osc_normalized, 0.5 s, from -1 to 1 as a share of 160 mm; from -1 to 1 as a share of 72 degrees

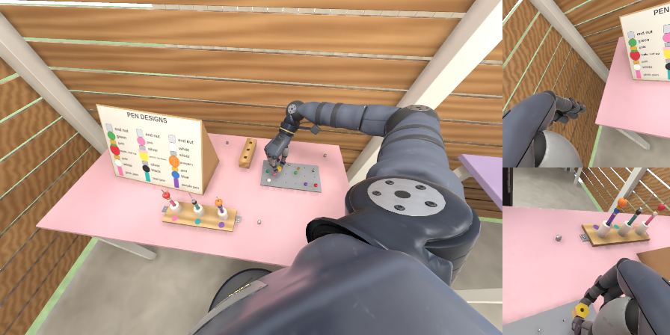R 396 -368 92, -21 -2 -98, -6 100 -1, 4, tips 15 34 124, 16 61 126, 7 44 65, -10 41 58, -21 40 52. L 445 354 442, 0 0 -100, -100 0 0, 96, tips 15 12 123, 21 -106 124, 4 -106 125, -13 -107 122, -28 -104 102. Base. Head -34 52. Camera 113 -42 624, 51 -35 -79, -56 -83 0

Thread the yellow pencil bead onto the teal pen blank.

[0.104, 0.689, 0.214, 0.000, 0.004, -0.147, 1.00, 0.000, 0.000, 0.000, 0.000, 0.000, 0.000, 0.000, 0.000, 0.000, -0.006, 0.004, -0.004, 0.000, 0.000, 0.000, 0.000, 0.000, 0.000, 0.000, 0.000, 0.000, -1.00, 0.000, 0.000, 0.000, 0.000, 0.000, 0.000, 0.000, 0.000, 0.000, 0.000, 0.000, 0.000, 0.000, 0.000, 0.000, 0.000, 0.000, 0.000, 0.000, 0.000]
